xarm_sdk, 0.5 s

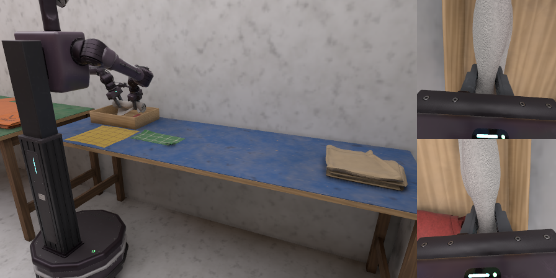R 605 -11 101, 31 21 -93, 95 1 32, 26. L 603 125 101, 32 -21 -92, -95 -1 -33, 27. Base. Camera -946 -1266 576, 85 39 -35, 41 -91 0
right.set_servo_cartesian([604.6, -10.7, 100.7, 160.9, -11.4, 94.5])
right.set_gripper_position(199)
left.set_servo_cartesian([602.8, 125.1, 100.6, -160.6, -11.6, -93.3])
left.set_gripper_position(210)
base.move(0.0, 0.0, 0.0)

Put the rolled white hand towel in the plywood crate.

right.set_servo_cartesian([604.0, -11.1, 84.5, 160.8, -11.3, 94.5])
right.set_gripper_position(191)
left.set_servo_cartesian([602.3, 125.2, 84.7, -160.5, -11.6, -93.3])
left.set_gripper_position(207)
base.move(0.0, -0.1, 0.0)
